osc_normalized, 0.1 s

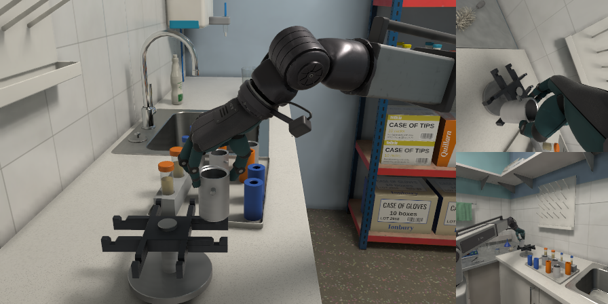R 726 235 194, 8 -33 -94, 98 21 1, 45, tips 16 18 122, 24 77 123, 7 77 123, -8 29 64, -17 31 57. Base. Camera 691 819 465, 2 -93 -37, -100 -2 0

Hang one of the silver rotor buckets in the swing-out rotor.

[-0.004, 0.019, -0.010, 0.000, 0.000, 0.000, 0.36, 0.000, 0.000, 0.000, 0.000, 0.000, 0.000, 0.000, 0.000, 0.000, 0.000, 0.000, 0.000, 0.000, 0.000, 0.000, 0.000, 0.000, 0.000]
